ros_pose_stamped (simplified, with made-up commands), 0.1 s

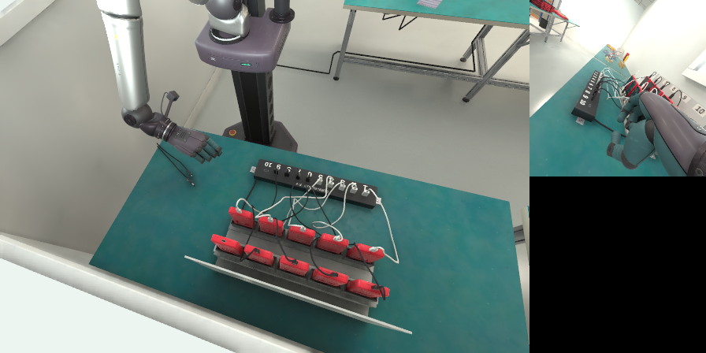R 467 76 124, -2 42 -91, 15 90 41, 7, tips 18 31 107, 18 63 108, 6 43 75, -10 40 66, -21 39 59. Base. Camera 796 372 754, -42 -18 -89, -28 96 -6
pose: {position: {x: 0.4674, y: 0.0758, z: 0.1235}, orientation: {x: -0.070, y: -0.974, z: -0.214, w: 0.027}}
gripper: {position: 0.0073}
thumb: {thumb_x: 0.0177, thumb_y: 0.0311, thumb_z: 0.1068}
index: {index_x: 0.0177, index_y: 0.0633, index_z: 0.1077}
middle: {middle_x: 0.0063, middle_y: 0.0433, middle_z: 0.0748}
ring: {ring_x: -0.0099, ring_y: 0.0400, ring_z: 0.0664}
little: {little_x: -0.0215, little_y: 0.0386, little_z: 0.0593}
base: {forward: 0.0000, left: 0.0000, turn_left: 0.000}

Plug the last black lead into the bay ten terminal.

pose: {position: {x: 0.4777, y: 0.0487, z: 0.1176}, orientation: {x: 0.043, y: -0.979, z: -0.199, w: -0.004}}
gripper: {position: 0.0071}
thumb: {thumb_x: 0.0178, thumb_y: 0.0310, thumb_z: 0.1069}
index: {index_x: 0.0170, index_y: 0.0631, index_z: 0.1076}
middle: {middle_x: 0.0065, middle_y: 0.0436, middle_z: 0.0748}
ring: {ring_x: -0.0100, ring_y: 0.0400, ring_z: 0.0666}
little: {little_x: -0.0212, little_y: 0.0386, little_z: 0.0592}
